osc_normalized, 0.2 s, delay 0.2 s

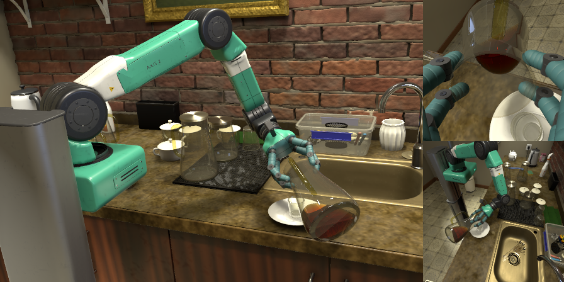R 352 -424 142, -65 -66 -38, -50 75 -44, 59, tips 19 -37 146, 18 38 147, -18 35 146, -18 -36 146. Camera -675 -690 608, 85 42 -33, 42 -91 -8

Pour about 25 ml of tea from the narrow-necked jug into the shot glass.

[0.000, -0.003, 0.004, 0.000, 0.000, 0.000, 0.30, 0.000, 0.000, 0.000, 0.000, 0.000, 0.000, 0.000, 0.000, 0.000, 0.000, 0.000, 0.000]
